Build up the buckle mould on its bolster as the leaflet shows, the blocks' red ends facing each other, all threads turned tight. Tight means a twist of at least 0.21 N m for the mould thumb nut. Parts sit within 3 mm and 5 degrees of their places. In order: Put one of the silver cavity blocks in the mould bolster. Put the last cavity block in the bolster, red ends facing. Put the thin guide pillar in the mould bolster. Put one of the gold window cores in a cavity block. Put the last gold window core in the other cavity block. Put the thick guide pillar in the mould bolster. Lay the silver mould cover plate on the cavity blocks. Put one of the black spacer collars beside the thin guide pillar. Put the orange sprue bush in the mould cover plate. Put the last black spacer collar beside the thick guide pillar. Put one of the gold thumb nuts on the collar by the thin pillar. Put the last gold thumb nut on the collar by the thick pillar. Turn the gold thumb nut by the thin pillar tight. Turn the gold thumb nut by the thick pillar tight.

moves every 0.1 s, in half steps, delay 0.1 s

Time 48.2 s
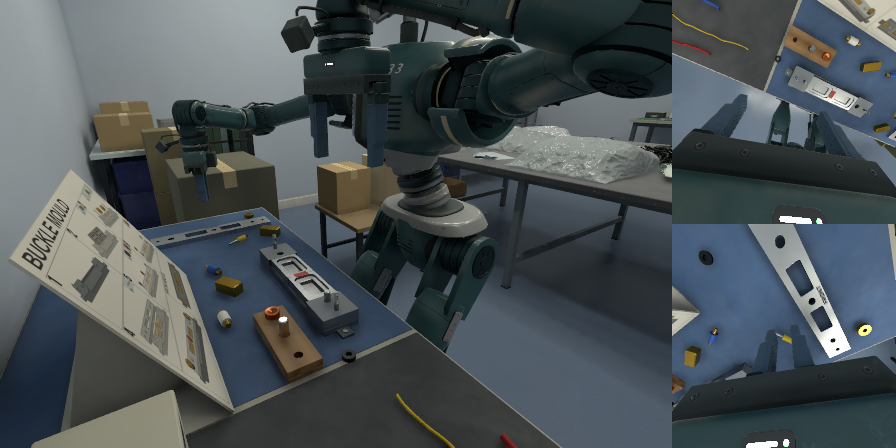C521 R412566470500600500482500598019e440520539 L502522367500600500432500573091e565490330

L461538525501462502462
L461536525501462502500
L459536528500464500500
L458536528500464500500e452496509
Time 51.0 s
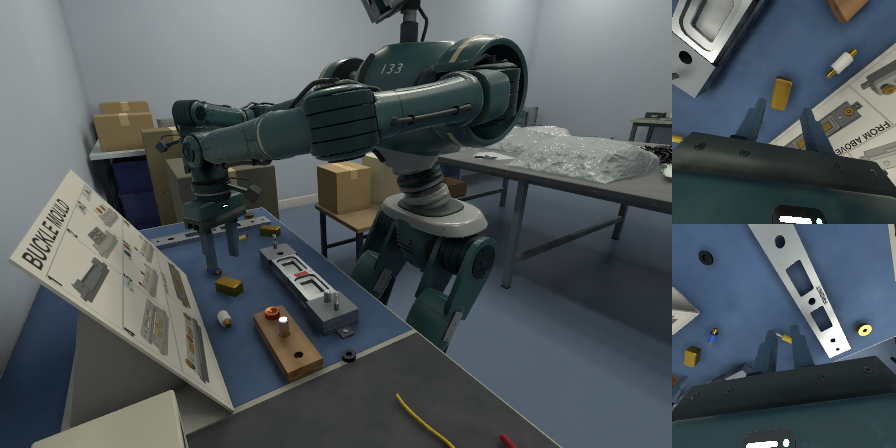C521 R412566470500600500482500598019e440520539 L443577406500600500453500412048e502508361

hold
L502528506
L505554511500502500500
L504562509
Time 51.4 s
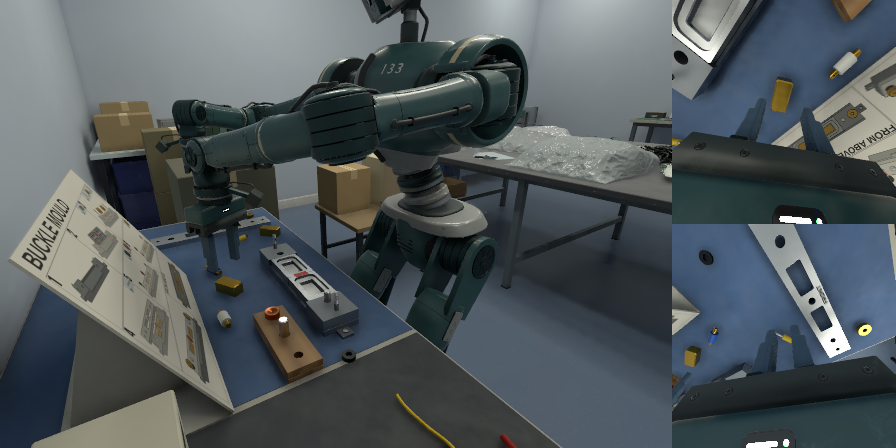C521 R412565470500600500482500598019e440520539 L443581407500600500452500412048e502510362

L502552504
L503538501
L500522500
L500510500
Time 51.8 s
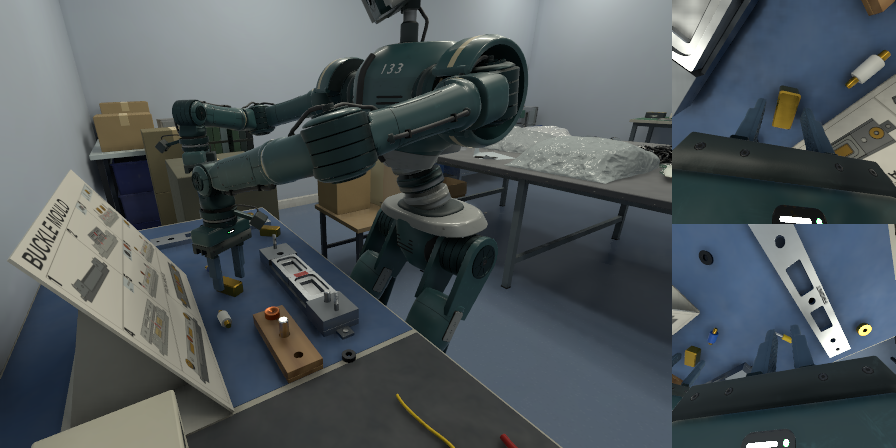C521 R412565470500600500482500598019e440520539 L444591408500600500452500412048e502516364

L500504500
hold
hold
L500500500500500500460
L500498500500500500460
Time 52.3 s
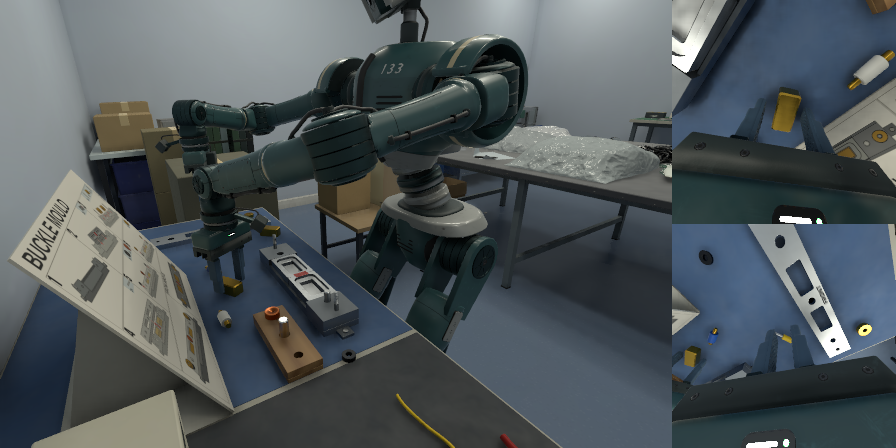C521 R412565470500600500482500598019e440520539 L443592408500600500452500412048e502516364

L500498500500500500460
L500500500500500500466
hold
hold
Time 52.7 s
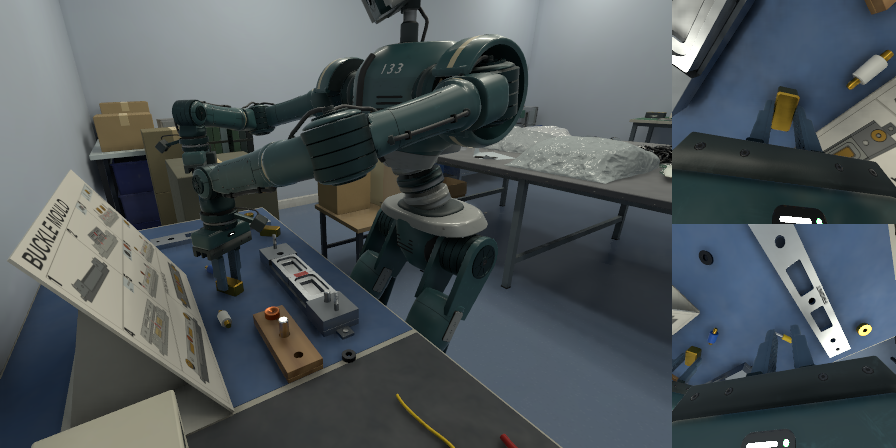C521 R412565470500600500482500598019e440520539 L443591408500600500452500412027e502516364

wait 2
L501480502
L503456501502502499500
L509430496500512500500
L527424493500522500500
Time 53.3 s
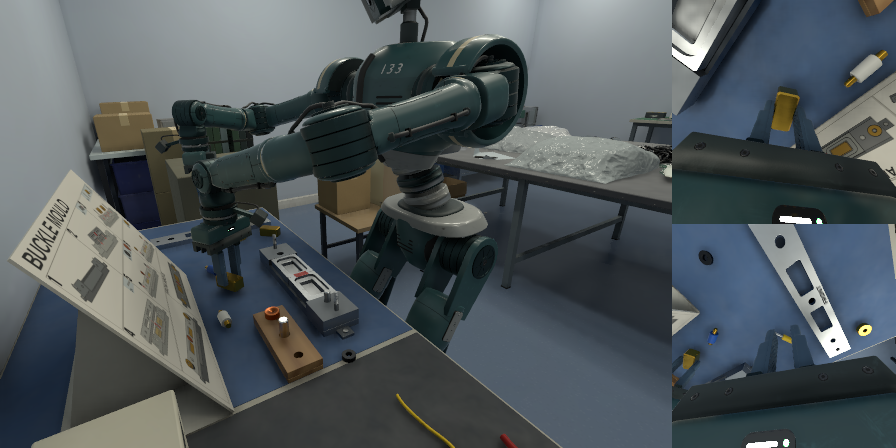C521 R412566470500600500482500598019e440520539 L444587408500600500451500413027e502514363

L561444486500528500500
L592472477500528500500
L606486474500528500500
L609488475501528497500
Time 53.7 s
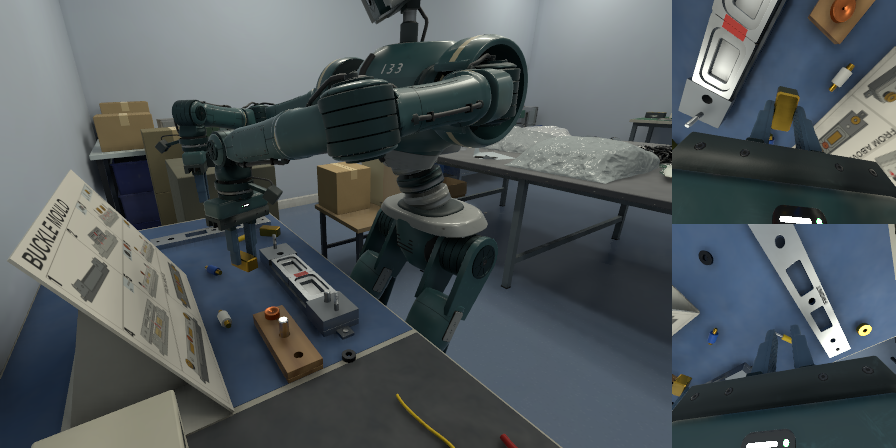C521 R412566470501600500482500598019e440520539 L456576405499600500436499423027e509507353

L609488477501528497500
L603494477499528498500
L581520482499528498500
L552544489501526497500e532516483
